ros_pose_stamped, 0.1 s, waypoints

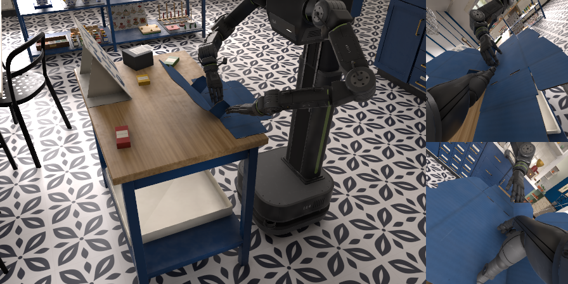R 398 -31 793, 1 3 -100, 12 99 3, 81, tips 12 -11 103, 17 89 104, 4 89 105, -11 90 102, -23 88 85. L 377 194 795, 8 -18 -98, -37 91 -20, 24, tips 46 -87 63, 23 -121 81, 2 -128 86, -15 -122 81, -34 -103 71. Base. Camera 1031 1338 1651, -33 -74 -59, -91 41 0
right_pose: {position: {x: 0.3978, y: -0.0313, z: 0.7928}, orientation: {x: 0.058, y: 0.998, z: 0.015, w: 0.005}}
right_gripper: {position: 0.0806}
right_thumb: {thumb_x: 0.0123, thumb_y: -0.0110, thumb_z: 0.1031}
right_index: {index_x: 0.0174, index_y: 0.0894, index_z: 0.1041}
right_middle: {middle_x: 0.0036, middle_y: 0.0889, middle_z: 0.1051}
right_ring: {ring_x: -0.0105, ring_y: 0.0899, ring_z: 0.1019}
right_little: {little_x: -0.0233, little_y: 0.0884, little_z: 0.0854}
left_pose: {position: {x: 0.3774, y: 0.1939, z: 0.7952}, orientation: {x: -0.189, y: 0.977, z: -0.096, w: 0.020}}
left_gripper: {position: 0.0245}
left_thumb: {thumb_x: 0.0464, thumb_y: -0.0873, thumb_z: 0.0626}
left_index: {index_x: 0.0232, index_y: -0.1207, index_z: 0.0813}
left_middle: {middle_x: 0.0023, middle_y: -0.1281, middle_z: 0.0863}
left_ring: {ring_x: -0.0152, ring_y: -0.1216, ring_z: 0.0813}
left_little: {little_x: -0.0336, little_y: -0.1029, little_z: 0.0711}
base: {forward: 0.0000, left: 0.0000, turn_left: 0.000}

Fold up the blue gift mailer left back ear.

right_pose: {position: {x: 0.3979, y: -0.0317, z: 0.7843}, orientation: {x: 0.058, y: 0.998, z: 0.000, w: 0.000}}
right_thumb: {thumb_x: 0.0129, thumb_y: -0.0102, thumb_z: 0.1035}
right_middle: {middle_x: 0.0026, middle_y: 0.0910, middle_z: 0.1068}
right_ring: {ring_x: -0.0105, ring_y: 0.0898, ring_z: 0.1020}
right_little: {little_x: -0.0242, little_y: 0.0889, little_z: 0.0858}
left_pose: {position: {x: 0.3875, y: 0.1315, z: 0.7874}, orientation: {x: -0.246, y: 0.966, z: -0.083, w: 0.021}}
left_gripper: {position: 0.0253}
left_thumb: {thumb_x: 0.0474, thumb_y: -0.0871, thumb_z: 0.0623}
left_index: {index_x: 0.0225, index_y: -0.1203, index_z: 0.0816}
left_middle: {middle_x: 0.0044, middle_y: -0.1290, middle_z: 0.0854}
left_ring: {ring_x: -0.0147, ring_y: -0.1211, ring_z: 0.0826}
base: {forward: -0.0001, left: 0.0007, turn_left: 0.001}
